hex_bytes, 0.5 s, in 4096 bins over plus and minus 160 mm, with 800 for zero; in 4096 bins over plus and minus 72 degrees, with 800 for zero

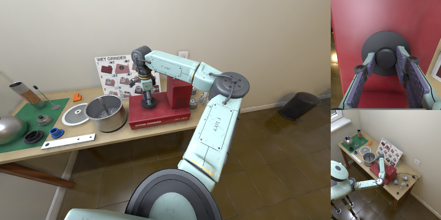R -100 433 489, 0 100 0, -31 0 95, 38. Base. Head 8 47. Camera 1344, 0 73 68, 100 0 0

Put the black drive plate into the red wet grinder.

8077F7885800800800C63800800800800800
